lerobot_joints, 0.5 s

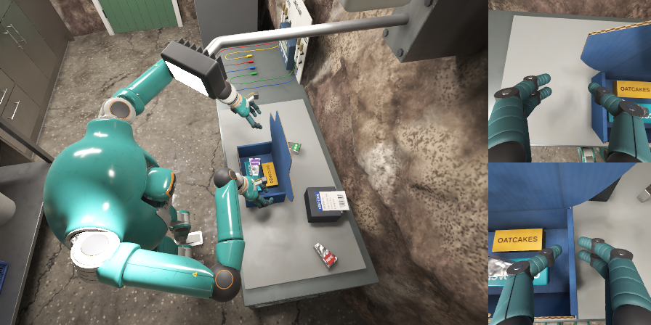R joints 80 39 -71 112 -137 89 -2, 509 -44 95, 61 0 -79, 1 -100 1, 24, tips 0 -20 145, 12 21 146, -12 21 146. L joints 61 72 -43 116 -120 80 -34, 530 274 162, 57 0 -82, 0 -100 0, 57, tips 0 38 146, 12 -36 147, -12 -36 147. Torso joints 486. Base. Camera 392 -425 1005, 5 51 -86, 99 -15 -3
{"right_j1.pos": 80.3, "right_j2.pos": 39.1, "right_j3.pos": -71.2, "right_j4.pos": 112.1, "right_j5.pos": -137.2, "right_j6.pos": 88.9, "right_j7.pos": -1.8, "right_grip.pos": 19, "right_thumb_x.pos": 0.0, "right_thumb_y.pos": -20.5, "right_thumb_z.pos": 144.7, "right_index_x.pos": 11.5, "right_index_y.pos": 20.6, "right_index_z.pos": 146.0, "right_middle_x.pos": -11.5, "right_middle_y.pos": 20.6, "right_middle_z.pos": 146.0, "left_j1.pos": 61.4, "left_j2.pos": 71.6, "left_j3.pos": -42.7, "left_j4.pos": 116.5, "left_j5.pos": -119.8, "left_j6.pos": 79.8, "left_j7.pos": -33.5, "left_grip.pos": 45, "left_thumb_x.pos": 0.0, "left_thumb_y.pos": 37.5, "left_thumb_z.pos": 145.6, "left_index_x.pos": 11.5, "left_index_y.pos": -36.4, "left_index_z.pos": 146.6, "left_middle_x.pos": -11.5, "left_middle_y.pos": -35.8, "left_middle_z.pos": 146.9, "t1.pos": 486.4, "forward.pos": 0.0, "left.pos": 0.0, "turn_left.pos": 0.0}

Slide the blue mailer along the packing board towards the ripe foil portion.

{"right_j1.pos": 79.6, "right_j2.pos": 39.1, "right_j3.pos": -71.8, "right_j4.pos": 112.0, "right_j5.pos": -138.1, "right_j6.pos": 88.3, "right_j7.pos": -1.6, "right_grip.pos": 8, "right_thumb_x.pos": 0.0, "right_thumb_y.pos": -12.8, "right_thumb_z.pos": 145.5, "right_index_x.pos": 11.5, "right_index_y.pos": 12.2, "right_index_z.pos": 146.8, "right_middle_x.pos": -11.5, "right_middle_y.pos": 13.4, "right_middle_z.pos": 146.4, "left_j1.pos": 61.4, "left_j2.pos": 71.6, "left_j3.pos": -42.7, "left_j4.pos": 116.4, "left_j5.pos": -119.8, "left_j6.pos": 79.8, "left_j7.pos": -33.5, "left_grip.pos": 45, "left_thumb_x.pos": 0.0, "left_thumb_y.pos": 37.3, "left_thumb_z.pos": 145.6, "left_index_x.pos": 11.5, "left_index_y.pos": -36.0, "left_index_z.pos": 145.8, "left_middle_x.pos": -11.5, "left_middle_y.pos": -35.7, "left_middle_z.pos": 147.0, "t1.pos": 486.4, "forward.pos": 0.0, "left.pos": 0.0, "turn_left.pos": 0.0}
